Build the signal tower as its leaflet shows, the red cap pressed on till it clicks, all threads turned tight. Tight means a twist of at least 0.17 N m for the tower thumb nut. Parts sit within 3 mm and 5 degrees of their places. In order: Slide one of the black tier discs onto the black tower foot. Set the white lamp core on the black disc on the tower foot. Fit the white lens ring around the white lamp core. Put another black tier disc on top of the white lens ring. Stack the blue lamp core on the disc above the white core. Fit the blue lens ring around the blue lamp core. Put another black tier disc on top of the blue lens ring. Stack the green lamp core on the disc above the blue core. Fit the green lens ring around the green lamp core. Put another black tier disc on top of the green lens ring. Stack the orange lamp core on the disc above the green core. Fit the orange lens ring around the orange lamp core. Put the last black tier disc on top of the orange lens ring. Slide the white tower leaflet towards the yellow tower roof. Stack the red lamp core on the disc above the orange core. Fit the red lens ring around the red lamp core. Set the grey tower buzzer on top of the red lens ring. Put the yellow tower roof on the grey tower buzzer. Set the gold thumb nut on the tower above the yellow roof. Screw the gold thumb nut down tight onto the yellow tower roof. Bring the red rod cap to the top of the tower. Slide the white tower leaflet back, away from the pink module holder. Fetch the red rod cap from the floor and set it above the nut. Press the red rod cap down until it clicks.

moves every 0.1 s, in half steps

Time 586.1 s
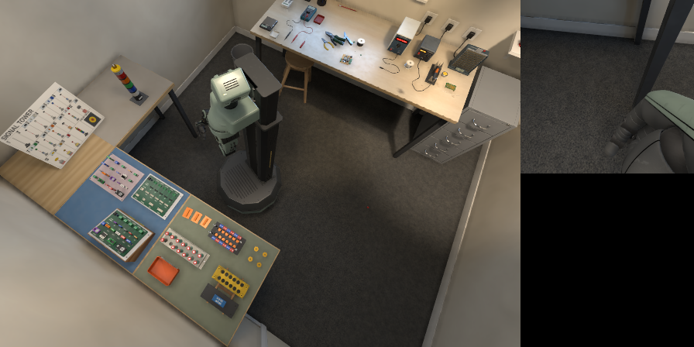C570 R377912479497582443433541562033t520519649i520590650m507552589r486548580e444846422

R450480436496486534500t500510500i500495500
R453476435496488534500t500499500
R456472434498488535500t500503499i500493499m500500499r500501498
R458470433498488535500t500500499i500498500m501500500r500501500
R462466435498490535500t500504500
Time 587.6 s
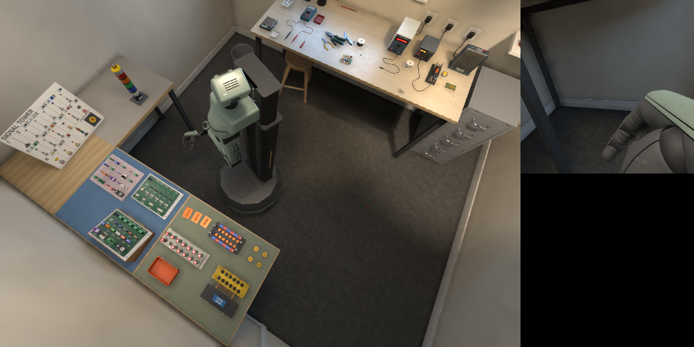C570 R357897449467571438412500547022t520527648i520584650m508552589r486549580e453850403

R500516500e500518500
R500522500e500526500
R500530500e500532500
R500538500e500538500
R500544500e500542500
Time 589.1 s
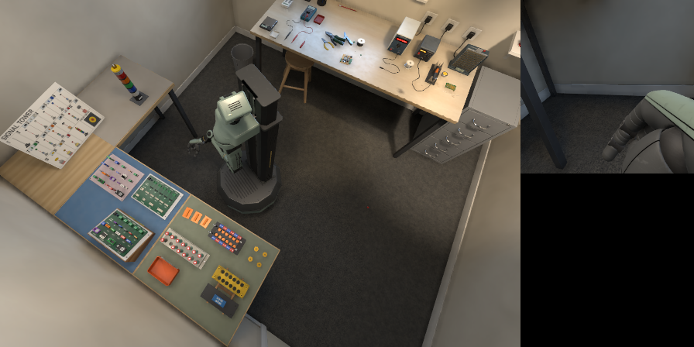C570 R357928449467571438412500547022t520527648i520584650m508552589r486549580e453880403

R500538500e501540498
R500540500e501540498
R501540498e501540498
R500538500e501540498
R500538500e500540500
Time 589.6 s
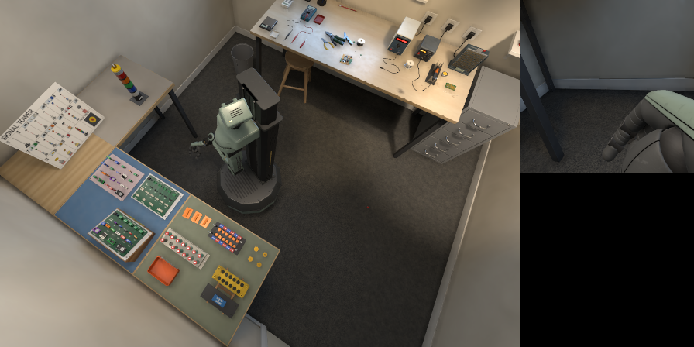C570 R357940449467571438412500547022t520527648i520584650m508552589r486549580e453891403

R500542500e500540500
R500540500e500540500
R500540500e500540500
R500536500e500540500
R500538500e500540500
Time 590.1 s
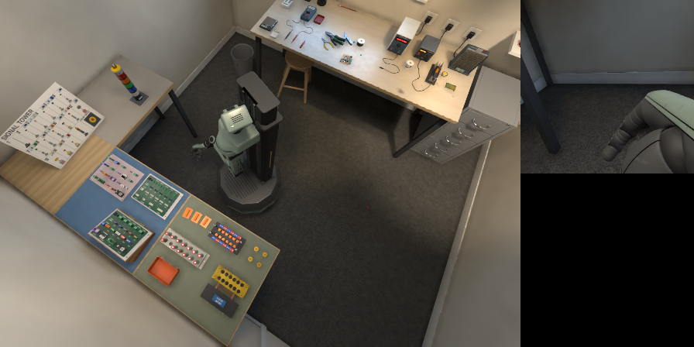C570 R357950449467571438412500547022t520527648i520584650m508552589r486549580e453902403

R500540500e500540500
R500542500e500540500
R500540500e500540500
R500538500e500540500
R500538500e500540500
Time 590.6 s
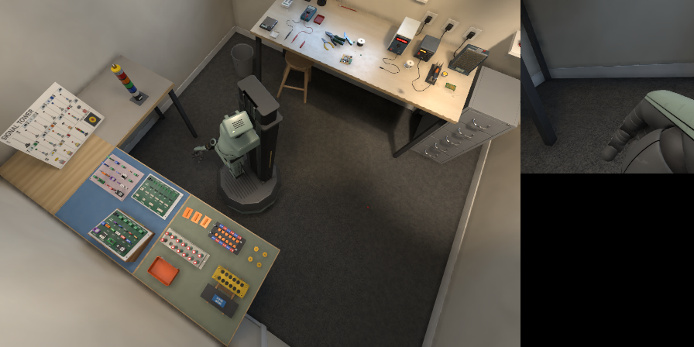C570 R357962449467571438412500547022t520527648i520584650m508552589r486549580e453913403

R500540500e500540500
R500540500e500540500
R500536500e501540498
R500530500e501540498
R500522500e501534498
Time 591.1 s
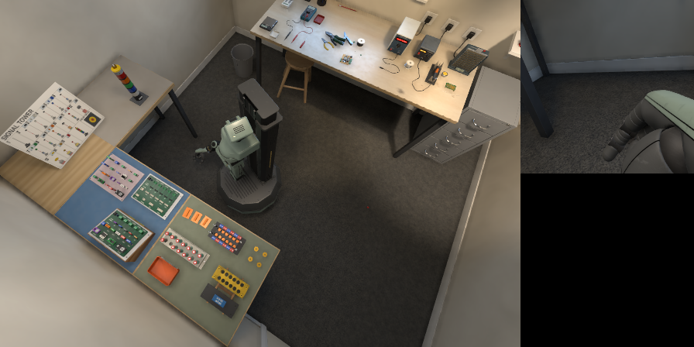C570 R357972449467571438412500547022t520527648i520584650m508552589r486549580e453924403

R500514500e501520498
hold
hold
E499500
E490500
E472502
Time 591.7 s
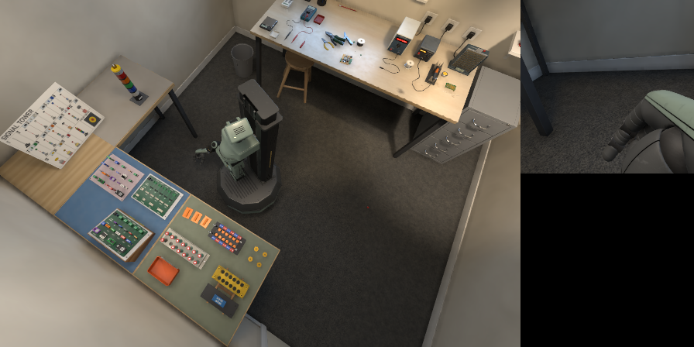C570 R357973449467571438412500547022t520527648i520584650m508552589r486549580e453927403

E448503
E421505
E396507
E373509
E354510
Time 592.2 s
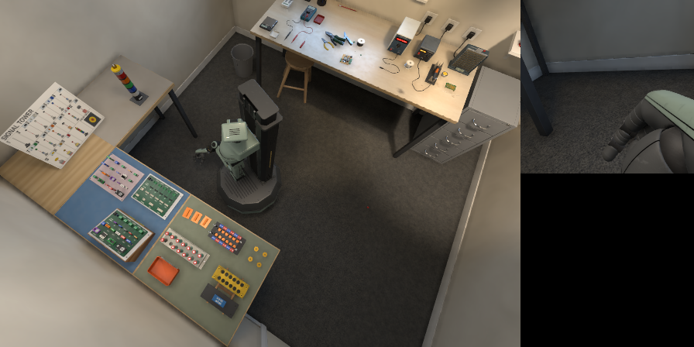C570 R357973449467571438412500547022t520527648i520584650m508552589r486549580e453927403

E340511
E330511
E326512
E327511
E333511
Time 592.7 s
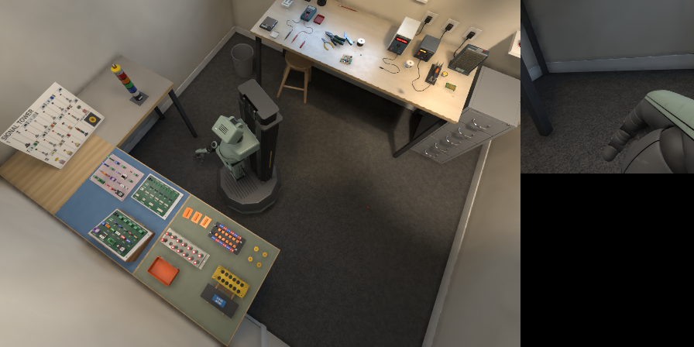C570 R357973449467571438412500547022t520527648i520584650m508552589r486549580e453927403

E344510
E361509
E381508
E404507
E431505
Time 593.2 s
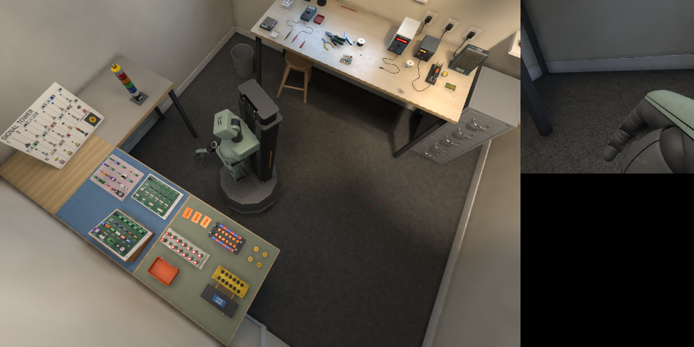C570 R357973449467571438412500547022t520527648i520584650m508552589r486549580e453927403

E459503
hold
hold
hold
hold
